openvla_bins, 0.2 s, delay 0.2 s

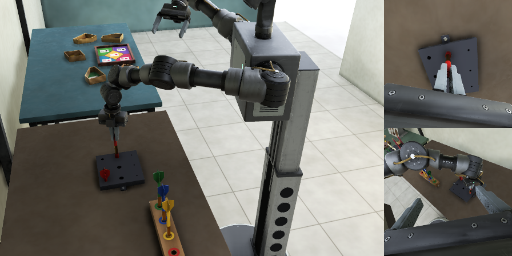R -98 -382 1598, -33 90 -29, -91 -23 34, 110. L -326 40 1691, -3 84 54, 99 10 -12, 7. Base. Camera 1077, 2 -84 -54

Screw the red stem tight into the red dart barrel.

128 128 128 128 128 128 255 128 129 128 126 192 171 0 128 128 128
